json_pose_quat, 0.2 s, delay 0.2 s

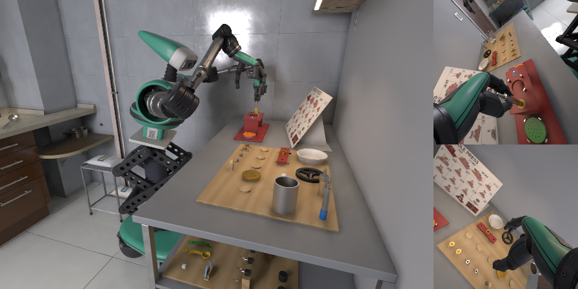R 472 -238 329, 5 0 -100, 100 0 5, 79, tips 15 0 124, 24 93 126, 7 94 125, -10 40 66, -21 39 60. L 559 234 193, 0 -1 -100, 0 100 -1, 7, tips 15 -35 124, 23 -58 125, 5 -56 124, -10 -43 56, -22 -42 51. Base. Camera 387 -1265 447, -5 94 -35, 100 5 0
{"right": {"position": [0.472, -0.238, 0.329], "rotation": [0.019, 0.706, 0.708, 0.019], "gripper": 0.079, "thumb": [0.015, 0.000, 0.124], "index": [0.024, 0.093, 0.126], "middle": [0.007, 0.094, 0.125], "ring": [-0.010, 0.040, 0.066], "little": [-0.021, 0.039, 0.060]}, "left": {"position": [0.559, 0.234, 0.193], "rotation": [0.001, 0.000, 1.000, -0.003], "gripper": 0.007, "thumb": [0.015, -0.035, 0.124], "index": [0.023, -0.058, 0.125], "middle": [0.005, -0.056, 0.124], "ring": [-0.010, -0.043, 0.056], "little": [-0.022, -0.042, 0.051]}, "base": [0.000, 0.000, 0.000]}

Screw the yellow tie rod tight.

{"right": {"position": [0.471, -0.238, 0.329], "index": [0.024, 0.094, 0.125]}, "left": {"position": [0.559, 0.233, 0.192], "rotation": [0.000, -0.002, 1.000, -0.001], "gripper": 0.013, "thumb": [0.015, -0.033, 0.124], "index": [0.023, -0.060, 0.125], "middle": [0.005, -0.060, 0.124], "ring": [-0.011, -0.043, 0.056], "little": [-0.021, -0.041, 0.051]}}
